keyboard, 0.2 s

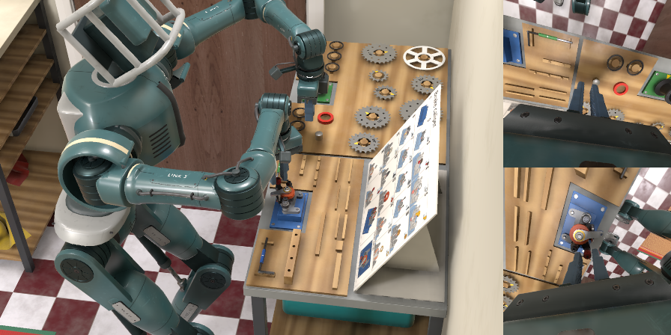R -5 1343 1455, 0 100 0, -90 1 -43, 19. L 80 1316 1654, -1 100 0, 18 0 98, 13. Base. Camera 1428, -3 67 74, 100 5 0

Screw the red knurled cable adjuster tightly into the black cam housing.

R> q24
